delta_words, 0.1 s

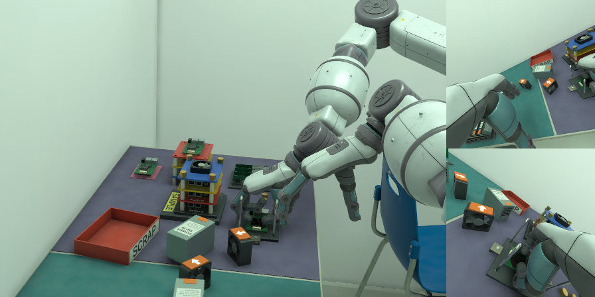R 120 683 1266, -6 100 0, -99 -6 12, 9, tips 24 38 132, 26 81 134, 9 54 91. L 215 516 1006, 0 100 0, 99 0 15, 119, tips 22 14 152, 30 -130 154, 6 -130 154. Camera 695, 2 36 93, 100 -5 0

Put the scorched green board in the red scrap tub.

R tipaway 0 close 4t500503500i501496499m500500496 L right 0
